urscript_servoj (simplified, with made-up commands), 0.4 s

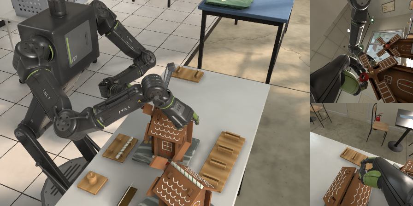R joints 64 28 -38 80 65 -87 42, 586 -127 202, -27 45 -85, 96 8 -26, 0, tips 33 78 94, 29 109 122, 6 41 64, -10 38 59, -22 38 54. L joints 42 17 -95 117 -67 -74 44, 415 -79 178, 99 1 -15, -12 69 -71, 21, tips 15 -28 124, 24 -65 126, 5 -63 125, -10 -43 56, -22 -41 51. Torso joints 460. Base. Camera 886 -994 954, -33 73 -60, 91 41 0
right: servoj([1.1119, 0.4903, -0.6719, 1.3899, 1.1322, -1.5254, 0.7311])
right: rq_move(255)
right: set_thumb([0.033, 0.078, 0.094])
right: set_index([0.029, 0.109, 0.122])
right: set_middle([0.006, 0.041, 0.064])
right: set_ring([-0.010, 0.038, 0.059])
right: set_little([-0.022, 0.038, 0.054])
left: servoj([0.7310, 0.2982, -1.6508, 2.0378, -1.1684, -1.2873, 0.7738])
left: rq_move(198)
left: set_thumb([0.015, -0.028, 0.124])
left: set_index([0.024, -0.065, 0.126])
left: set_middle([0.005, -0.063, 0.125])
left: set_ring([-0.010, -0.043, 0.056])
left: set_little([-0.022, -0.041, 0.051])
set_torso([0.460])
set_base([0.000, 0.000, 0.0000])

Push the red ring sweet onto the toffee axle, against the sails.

right: servoj([1.1118, 0.4909, -0.6716, 1.3921, 1.1326, -1.5266, 0.7323])
right: set_thumb([0.033, 0.078, 0.095])
right: set_index([0.028, 0.109, 0.122])
right: set_middle([0.005, 0.041, 0.064])
left: servoj([0.7544, 0.2289, -1.6779, 1.8634, -1.3183, -1.2640, 0.8735])
left: rq_move(238)
left: set_thumb([0.018, -0.054, 0.114])
left: set_index([0.022, -0.049, 0.121])
left: set_middle([0.005, -0.052, 0.120])
left: set_ring([-0.011, -0.043, 0.056])
left: set_little([-0.021, -0.041, 0.051])
set_base([0.000, 0.000, 0.0004])
